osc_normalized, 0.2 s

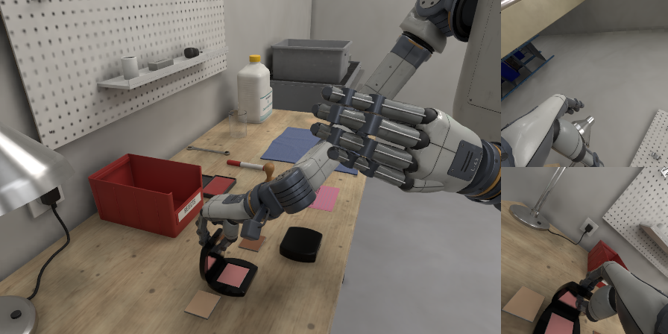R 539 -201 76, 19 -23 -96, 62 -73 30, 8, tips 15 34 124, 24 56 126, 6 58 125, -10 41 57, -21 41 52. L 453 54 411, 58 -80 13, -70 -58 -42, 96, tips 15 12 123, 21 -106 124, 4 -106 125, -13 -107 122, -28 -104 102. Camera 679 344 528, -34 -82 -45, -92 39 -2

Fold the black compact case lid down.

[-0.036, 0.040, -0.006, -0.153, -0.123, 0.001, 1.00, 0.000, -0.005, 0.006, 0.000, 0.000, 0.000, 0.000, 0.000, 0.000, 0.000, 0.000, 0.000, 0.000, 0.000, 0.000, 0.000, 0.000, 0.000, 0.000, 0.000, 0.000, -1.00, 0.000, 0.000, 0.000, 0.000, 0.000, 0.000, 0.000, 0.000, 0.000, 0.000, 0.000, 0.000, 0.000, 0.000, 0.000]
